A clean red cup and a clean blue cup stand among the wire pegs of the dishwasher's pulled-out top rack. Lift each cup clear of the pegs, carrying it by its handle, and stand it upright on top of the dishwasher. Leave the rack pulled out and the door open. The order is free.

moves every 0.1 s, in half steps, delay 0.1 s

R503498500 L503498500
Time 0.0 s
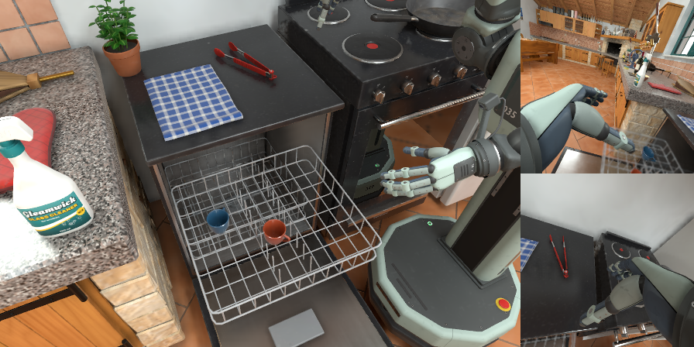C547 R533595473466594506517500599081t513490603i518589604m503590605r489590602e613533440 L556612363426543552561509579081t513510603i518411604m503411605r489410602e636555315

R503502500 L503502500
R503512500e497514500 L501512502e499514498
R501524502e497528500 L501524502e500528500
R501536502e497540497 L501536502e502540499
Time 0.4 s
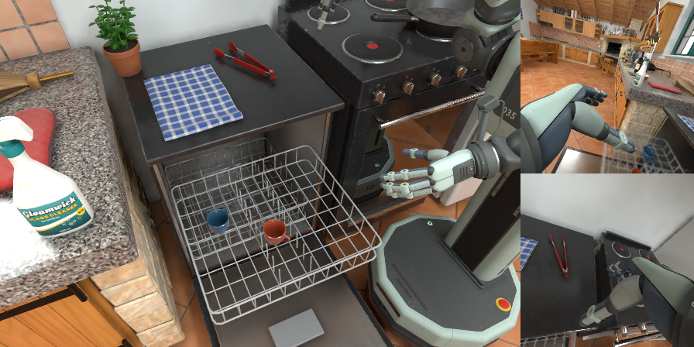C547 R533598473466594506517500599081t513490603i518589604m503590605r489590602e613536440 L556615363426543552561509579081t513510603i518411604m503411605r489410602e636557315

R501544502e496544498 L503544500e496546498
R503554500e494544502 L503554500e492550499
R503550500e496544501 L501548502e494548500
R503546500e497544500 L503546503e496548498
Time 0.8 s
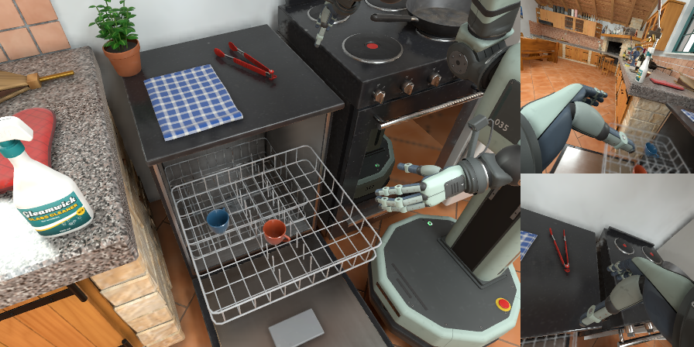C547 R533607473466594506517500599081t513490603i518589604m503590605r489590602e613543440 L556624362426543552561509579081t513510603i518411604m503411605r489410602e635565315

R503542500e497544500 L504542502e499546498
R503538500e497544500 L504540502e502544499
R501542502e497544500 L501542502e499546498
R501540502e497544497 L501540502e499544498
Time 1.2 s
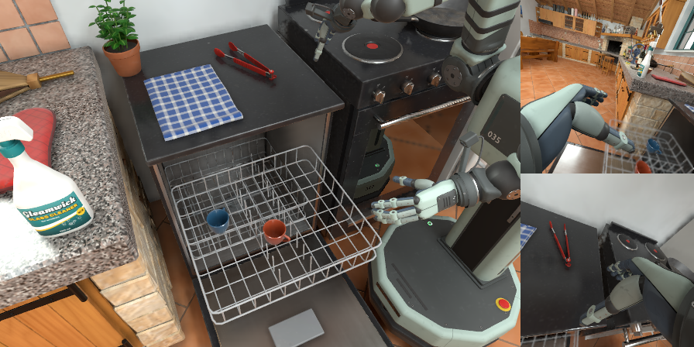C547 R533617473466594506517500599081t513490603i518589604m503590605r489590602e613554440 L556634363426543552561509579081t513510603i518411604m503411605r489410602e635576315

R501540502e497542497 L501540502e500544497
R503538500e499542498 L503538500e502542499
R503542500e497542500 L503540500e499544498
R503538500e497542500 L503538500e500542500
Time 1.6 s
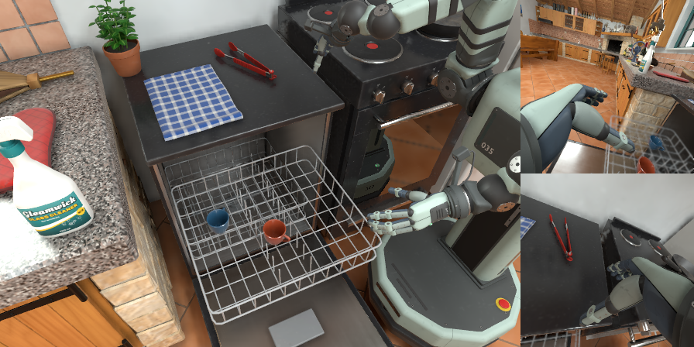C547 R533625473466594506517500599081t513490603i518589604m503590605r489590602e613561440 L556642363426543552561509579081t513510603i518411604m503411605r489410602e635583315

R501540502e497542500 L501540502e499542498
R501540502e497542500 L501540502e499544498
R503538500e497542497 L501538502e502542499
R502530499e502542496 L503528500e506538498
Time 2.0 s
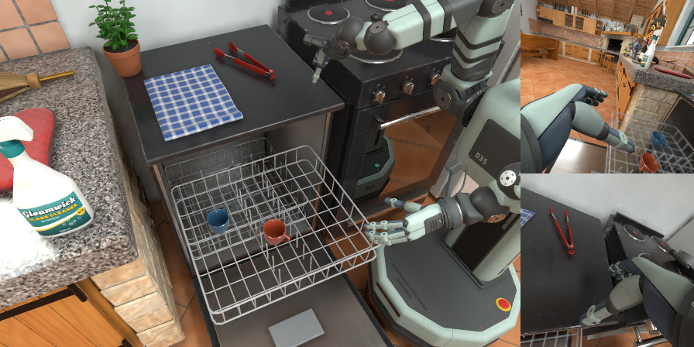C547 R533634473466594506517500599081t513490603i518589604m503590605r489590602e613570440 L556651363426543552561509579081t513510603i518411604m503411605r489410602e635592315

R503516500e502532496 L503516500e509528498
hold
hold
R501500502
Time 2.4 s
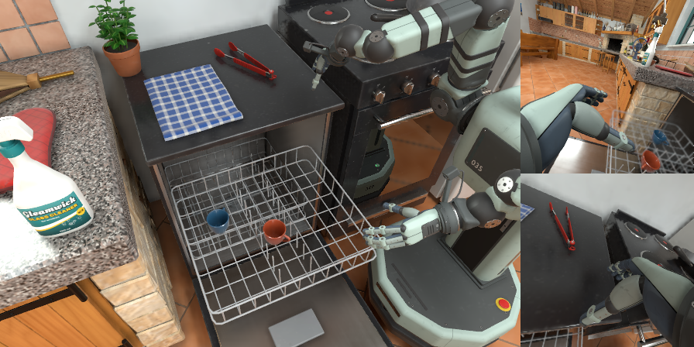C547 R533637473466594506517500599081t513490603i518589604m503590605r489590602e613576440 L556654363426543552561509579081t513510603i518411604m503411605r489410602e637597315

hold
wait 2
Rr500497501
Ri501500500m501500500r500480499
Ri502500500r501451484
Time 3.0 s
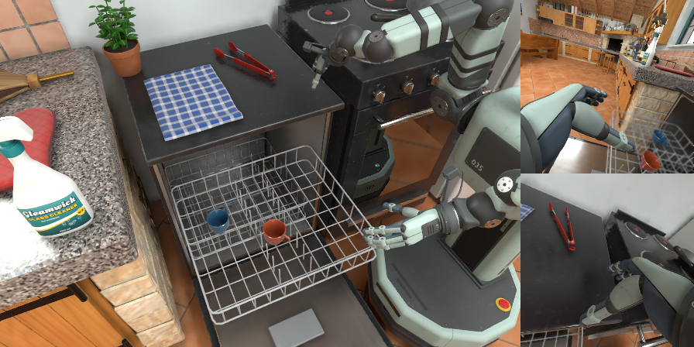C547 R533637473466594506517500599081t513490603i518589604m503590605r489590602e613576440 L556654363426543552561509579081t513510603i518411604m503411605r489410602e636597315

Rm502500500r502449462
Rr502466457
hold
hold
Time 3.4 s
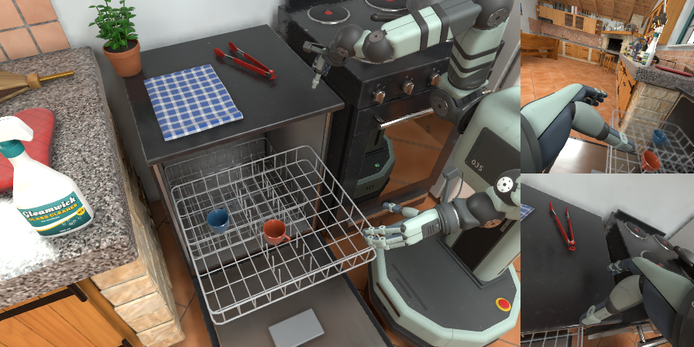C547 R533637473466594506517500599081t513490603i520589604m505590605r491534570e613576440 L556654363426543552561509579081t513510603i518411604m503411605r489410602e636597315

Rr500500495
R500500494t500502501i500495501m500498500r500501497
R496500474500496500500t500506501i500491501m500494500
R491500453500492500500t500509501i500489501m500491500
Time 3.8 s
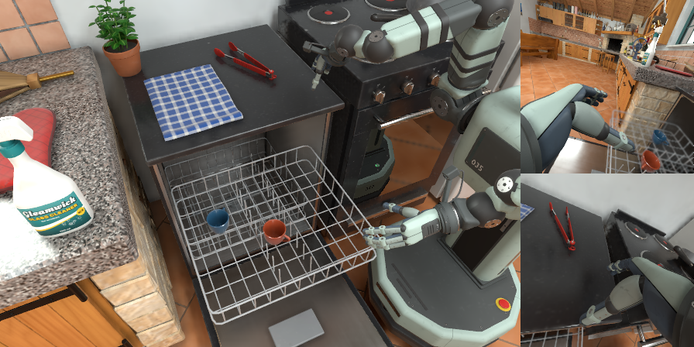C547 R533637473466594506517500599081t513490603i520588605m505589605r491533557e613576440 L556654363426543552561509579081t513510603i518411604m503411605r489410602e636597315

R488498434501488502500t500510501i500489500m500489500 L503500500
R485498421503482500500t500511500i500490500m500489500
R482500405503476500500t500511500i500489500m500489500e495508476
R478502398502470499500t500511500i500489500m500489500e484508490
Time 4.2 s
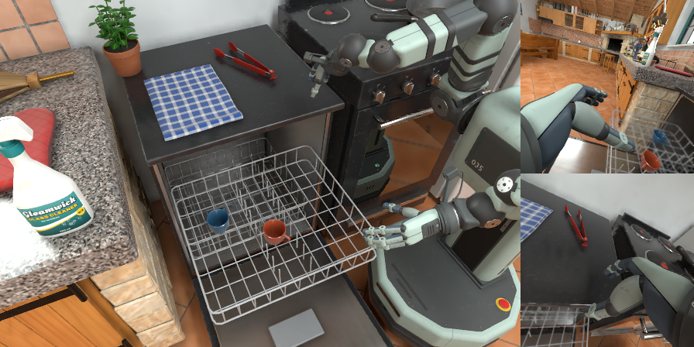C547 R530637460465594504508499600062t513501605i520574605m505577605r491534556e614577434 L556654363426543552561509579081t513510603i518411604m503411605r489410602e636597315

R474506396502468499500t500511500i500489500m500489500e477510491
R468514398503468500500t500511500i500489500m500488500e469514485
R460522402501468502500t500510500i500495500m500489500e460520481
R452532407501466502500t500509500i500496500m500495500e450526482
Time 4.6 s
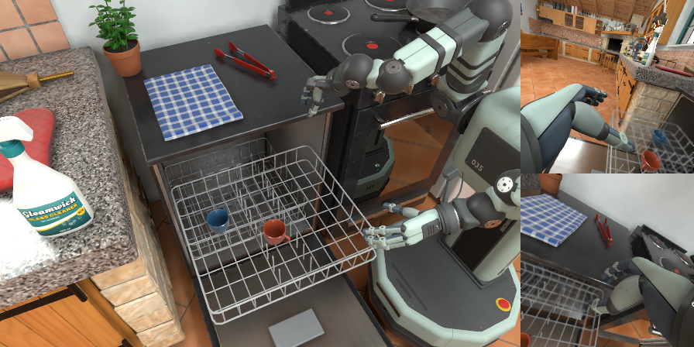C547 R524639438465594498486497599036t513514605i520560606m505564605r491534556e609579431 L556654363426543552561509579081t513510603i518411604m503411605r489410602e636597315

R444544419501466502500t500503500m500496500e445532479
R437554433501466502500m500499500
R432564448501466502500t501510497i500493498m500493498r500500498
R428570462503468503500t500502500i500499500m500499500r500500499
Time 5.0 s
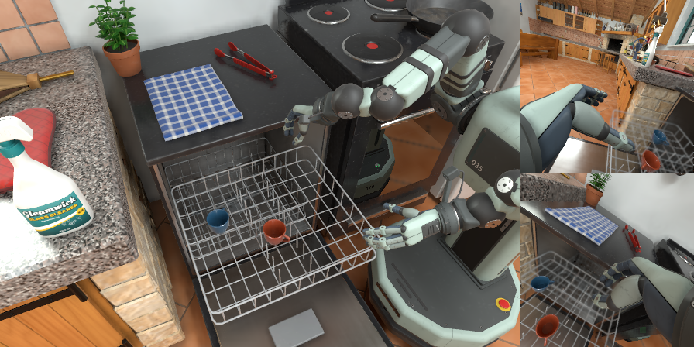C547 R513648420467594491462495593024t513521605i520557606m505557605r491534556e599585427 L556654363426543552561509579081t513510603i518411604m503411605r489410602e636597315

R428576478503468503500i500501500
R426580487503466503500r500500501
R425582496501466502500
R426582500500466503500
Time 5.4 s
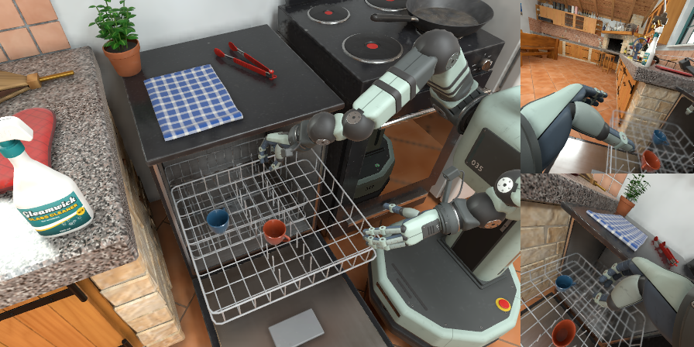C547 R497664413469594485441493581020t513523605i520556605m505556605r491534555e586594426 L556654362426543552561509579081t513510603i518411604m503411605r489410602e636597315

R426584503501466504500
R427584507501468504500
R430586510503468503500
R434586512501468504500
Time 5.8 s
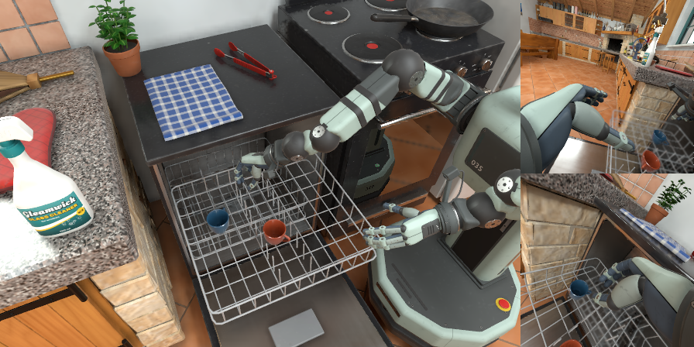C547 R481682412472594479424491564021t513523605i520556605m505556605r491534556e573607429 L556654363426543552561509579081t513510603i518411604m503411605r489410602e636597315

R439586518501468504500
R447584524501470504500
R457578527500472503500
R465570527500478503500
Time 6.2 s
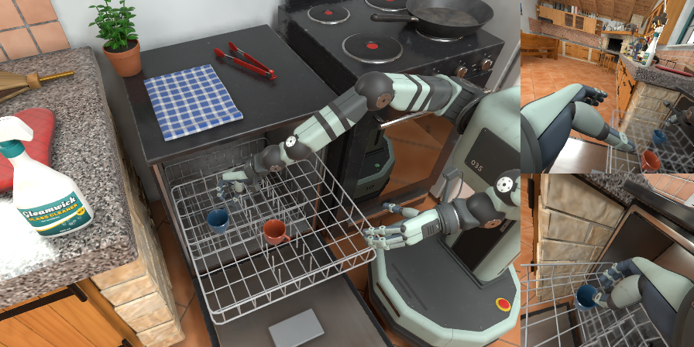C547 R468701415475593474411489545021t513523605i520556605m505556605r491534556e562624434 L556654363426543552561509579081t513510603i518411604m503411605r489410602e636597315

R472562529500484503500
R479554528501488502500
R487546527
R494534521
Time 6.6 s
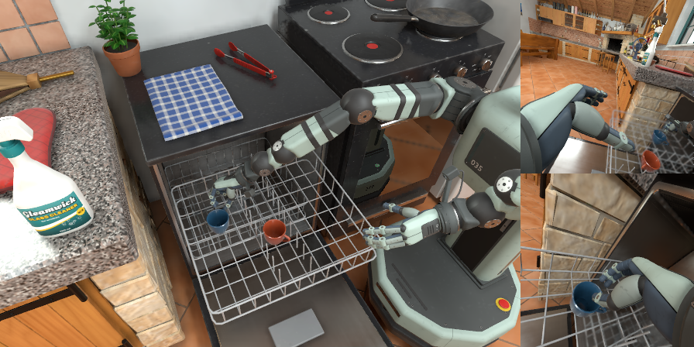C547 R462715421478593471406488533021t513523605i520556605m505556605r491534556e558639440 L556654363426543552561509579081t513510603i518411604m503411605r489410602e636597315

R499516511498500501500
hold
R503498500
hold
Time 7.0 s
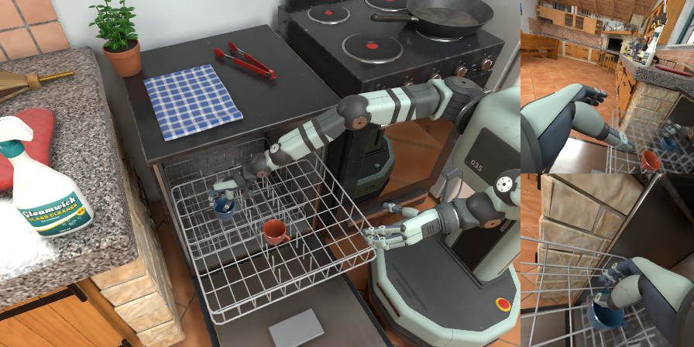C547 R460719423478593471406488532021t513523605i520556605m505556605r491534556e557644442 L556654363426543552561509579081t513510603i518411604m503411605r489410602e636597315

R504498505501500502500
R513494518505504503500
R523492533512508505500
R531492542518510508500
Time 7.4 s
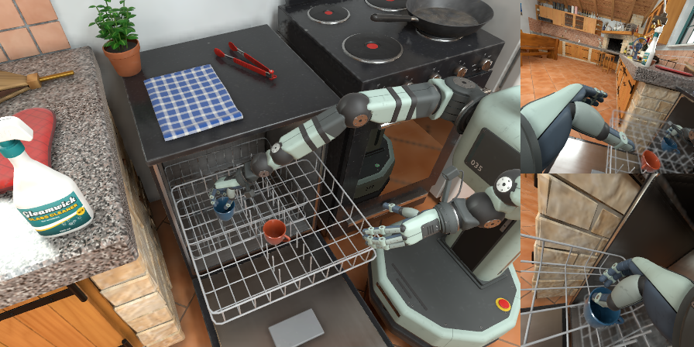C547 R462719427475594476407485534021t513523605i520556605m505556605r491534556e557639441 L556654363426543552561509579081t513510603i518411604m503411605r489410602e636597315

R531496545519510507500
R528500542517508507500
R523502533512506505500
R513502518507504502500
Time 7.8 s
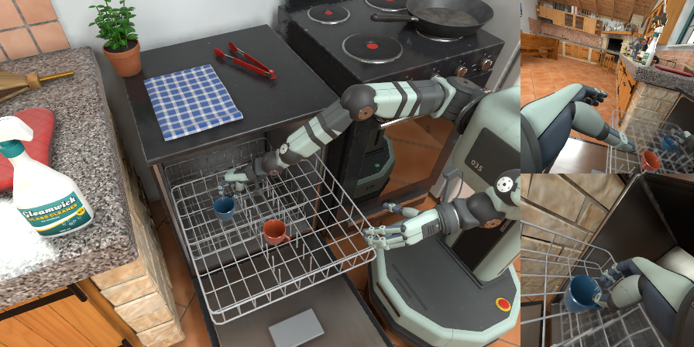C547 R467719435470594487410476537021t513523605i520556605m505556605r491534556e558634440 L556654363426543552561509579081t513510603i518411604m503411605r489410602e636597315

hold
hold
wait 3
R503496500
hold
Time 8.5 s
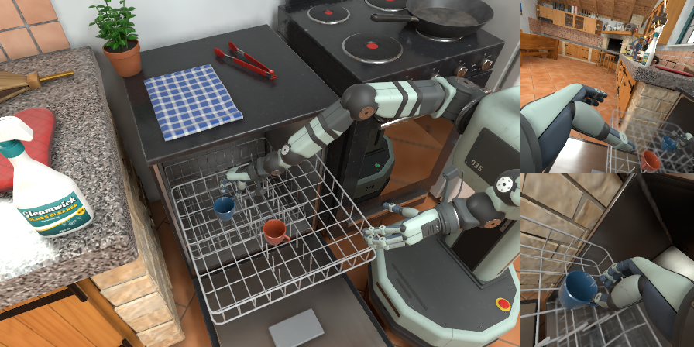C547 R468719437469595489411475538021t513523605i520556605m505556605r491534556e558634439 L556654363426543552561509579081t513510603i518411604m503411605r489410602e636597315

R503496500
hold
hold
R495504515504500499500
R486512530507500496500
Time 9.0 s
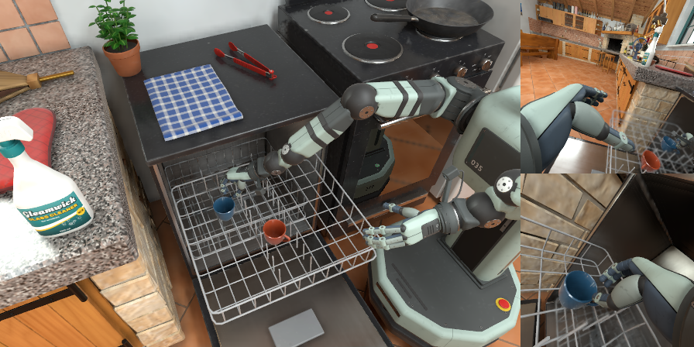C547 R468719438470595490411475537021t513523605i520556605m505556605r491534556e558634439 L556654363426543552561509579081t513510603i518411604m503411605r489410602e636597315

R486530530509500495500
R492544518507500496500
R497546508
R501540504502500499500
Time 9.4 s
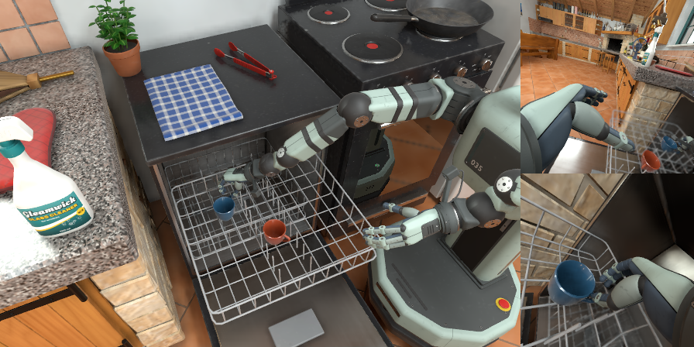C547 R465726442472596495410476536021t513523605i520556605m505556605r491534556e557641440 L556654363426543552561509579081t513510603i518411604m503411605r489410602e636597315

R503534500
R503526500
R503514500
hold
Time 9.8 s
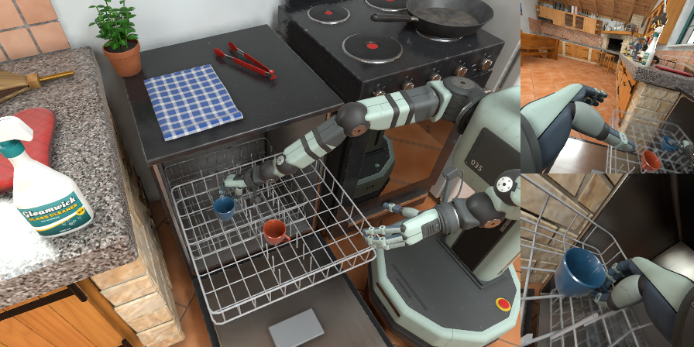C547 R465733443473596496410476536021t513523605i520556605m505556605r491534556e557649441 L556654363426543552561509579081t513510603i518411604m503411605r489410602e636597315

hold
Rt500503500i500498500m500498500
Rt500506500i500495500m500495500
Rt500506500m500495500
Rt500506500i500495500m500495500
Rt500505500i500495500m500495500
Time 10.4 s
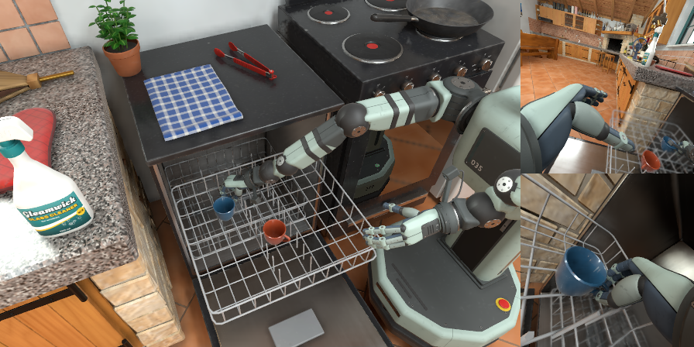C547 R465734443473596495410476536013t513527605i520553605m505552605r491534556e557650441 L556654363426543552561509579081t513510603i518411604m503411605r489410602e636597315

Rt500505500i500495500m500495500
Rt500506500i500495500m500494500
Rt500501500i500494500m500499500
Rt500500499i500495500m500500499
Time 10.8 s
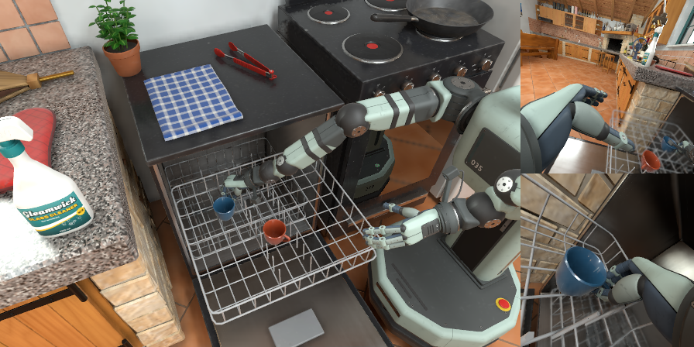C547 R465733443473596495410476536004t513531605i520547606m505548606r491534556e557650441 L556654363426543552561509579081t513510603i518411604m503411605r489410602e636597315

Rt501512496i499496498m499494497r500500499
Rt502522491i498493496m499489495r500500497
hold
Rt500517493m500489495
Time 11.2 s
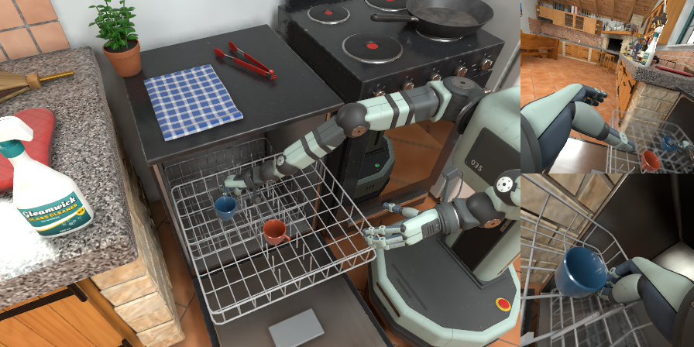C547 R465734443473596495410476536000t514535604i519543605m505547606r491534554e557650441 L556654363426543552561509579081t513510603i518411604m503411605r489410602e636597315

Rt500516493m499489494r500500498
Rr500500498
Ri499494497r500500498
hold
